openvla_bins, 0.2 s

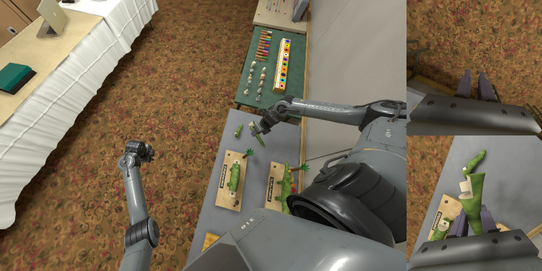R 333 -16 861, -8 38 92, 90 -36 23, 30. L -317 134 833, 0 36 93, -7 -93 36, 20. Base. Camera 995, 0 -36 -93

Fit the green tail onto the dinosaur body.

113 132 124 123 128 157 2 128 128 128 128 128 128 54 128 128 128
